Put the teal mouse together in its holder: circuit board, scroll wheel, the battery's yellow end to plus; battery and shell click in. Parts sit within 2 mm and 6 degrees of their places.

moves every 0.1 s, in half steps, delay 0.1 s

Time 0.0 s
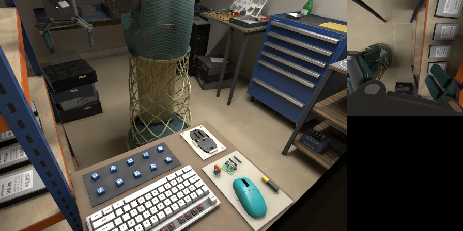C538 R419562418500600500404500473112e476425488

hold
R506500498
R516500493e494496504
R533500484e490494507
R552500472e506500506
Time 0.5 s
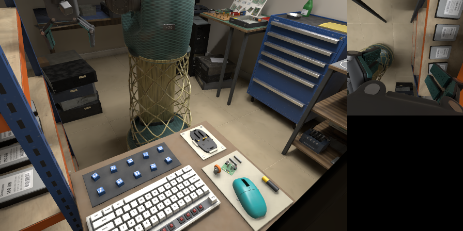C538 R423562416500600500404500473112e475425489

R573502463e508502503
R595506453500500500460e496498498
R604508446500496500460e499502490
R606514444500492498460e501508482
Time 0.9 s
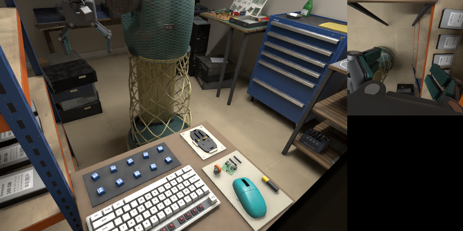C538 R442563406499600500404499472094e477426488

R610518444500478498460e492508475
R610520444500460498460
R608524444500444498471
R606528444498432498500
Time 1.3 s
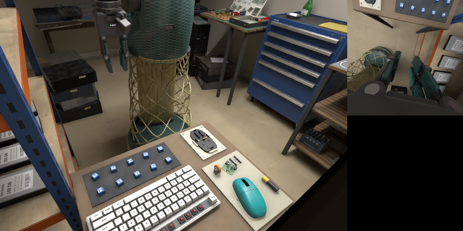C538 R467568393499600501416499446028e478429481

R606530442498426498500e490522445
R606532442500424498500e494528440
R608532444500422498500e495534436
R606534444500422498500e497538434
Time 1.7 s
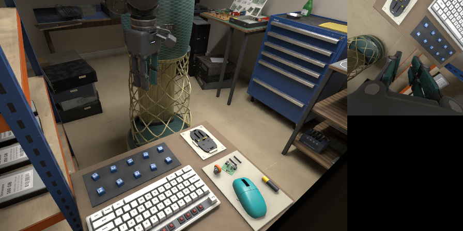C538 R490575381499600500458500409028e478436468

R604532444500424498500e499544434
R606534444500424498500e501550432
R606534444500422498500e505554431
R606534442498422498500e509560431
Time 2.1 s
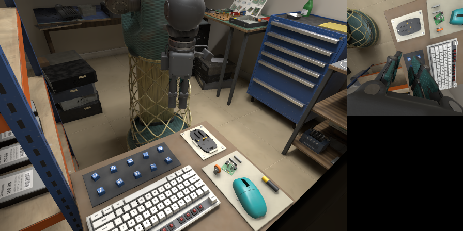C538 R514582369499600501516501401028e479447453

R606534444498424498500e511566433
R606534444500426498500e515574435
R600540447500436498500e524580438
R591550451500452498500e532584446
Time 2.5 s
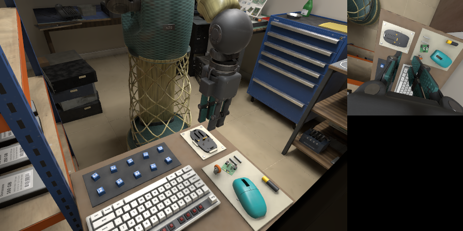C538 R538590357499600501564501423028e483463439

R571558461498468498500
R548562474498484498500
R527556486498494498500
R512544493
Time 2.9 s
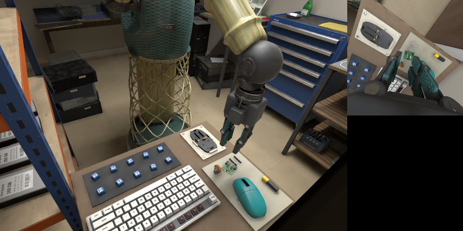C538 R550602351500600500575501434028e490478431

R502530496
R500518498
hold
R500502502
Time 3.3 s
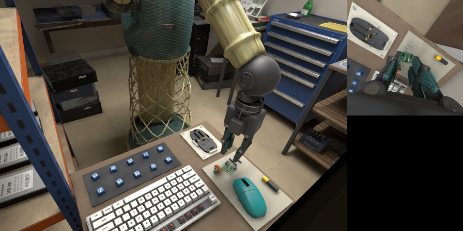C538 R550607350500600500575500434028e491481430

hold
hold
R500502500
R504508502
